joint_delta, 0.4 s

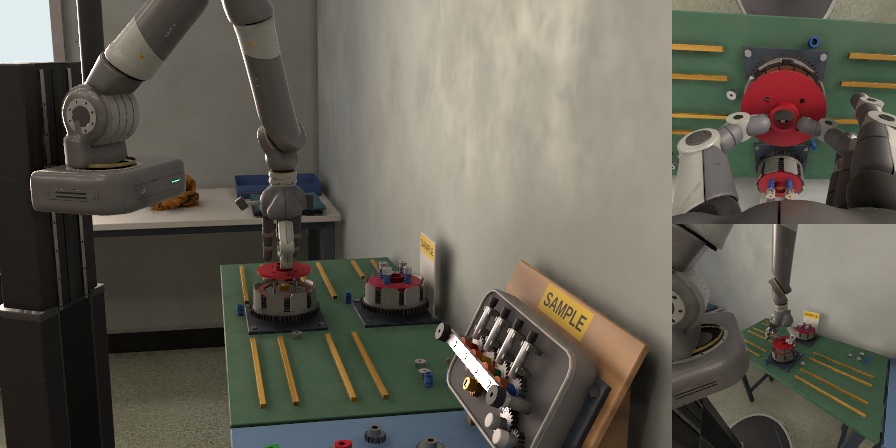R joints 2 37 37 135 -65 29 -40, 368 196 132, 0 0 -100, -46 89 0, 33, tips 0 -29 159, 30 95 176, 0 27 161, -30 102 174. Torso joints 930. Base. Camera 1012 -1365 594, -31 93 -22, 95 32 -1

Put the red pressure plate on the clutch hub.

R485511483497482489523485t500513493i500500500m500479490r500506495
